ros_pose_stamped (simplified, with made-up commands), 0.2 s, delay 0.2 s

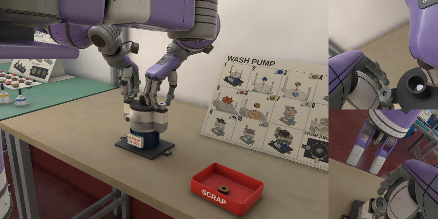R 468 -60 157, 0 1 -100, -95 31 1, 31, tips 15 24 124, 24 70 126, 6 70 126, -10 40 66. L 468 63 157, 0 -1 -100, -95 -31 0, 31, tips 15 -24 124, 24 -70 125, 6 -69 125, -10 -40 66. Base. Camera -167 -525 416, 77 55 -33, 59 -81 3
right_pose: {position: {x: 0.4683, y: -0.0604, z: 0.1572}, orientation: {x: -0.589, y: 0.808, z: 0.006, w: 0.003}}
right_gripper: {position: 0.0311}
right_thumb: {thumb_x: 0.0147, thumb_y: 0.0237, thumb_z: 0.1241}
right_index: {index_x: 0.0238, index_y: 0.0699, index_z: 0.1256}
right_middle: {middle_x: 0.0058, middle_y: 0.0697, middle_z: 0.1257}
right_ring: {ring_x: -0.0101, ring_y: 0.0402, ring_z: 0.0659}
left_pose: {position: {x: 0.4684, y: 0.0629, z: 0.1570}, orientation: {x: 0.810, y: -0.586, z: 0.004, w: 0.005}}
left_gripper: {position: 0.0309}
left_thumb: {thumb_x: 0.0146, thumb_y: -0.0237, thumb_z: 0.1240}
left_index: {index_x: 0.0241, index_y: -0.0698, index_z: 0.1253}
left_middle: {middle_x: 0.0065, middle_y: -0.0694, middle_z: 0.1248}
left_ring: {ring_x: -0.0098, ring_y: -0.0400, ring_z: 0.0658}
base: {forward: 0.0000, left: 0.0000, turn_left: 0.000}

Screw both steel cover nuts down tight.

right_pose: {position: {x: 0.4696, y: -0.0618, z: 0.1573}, orientation: {x: -0.601, y: 0.799, z: -0.002, w: -0.001}}
right_thumb: {thumb_x: 0.0147, thumb_y: 0.0230, thumb_z: 0.1241}
right_index: {index_x: 0.0238, index_y: 0.0696, index_z: 0.1256}
right_middle: {middle_x: 0.0058, middle_y: 0.0699, middle_z: 0.1257}
right_ring: {ring_x: -0.0101, ring_y: 0.0401, ring_z: 0.0660}
left_pose: {position: {x: 0.4681, y: 0.0633, z: 0.1573}, orientation: {x: 0.820, y: -0.573, z: 0.000, w: 0.001}}
left_thumb: {thumb_x: 0.0144, thumb_y: -0.0238, thumb_z: 0.1240}
left_index: {index_x: 0.0241, index_y: -0.0700, index_z: 0.1253}
left_middle: {middle_x: 0.0065, middle_y: -0.0695, middle_z: 0.1248}
left_ring: {ring_x: -0.0098, ring_y: -0.0399, ring_z: 0.0655}
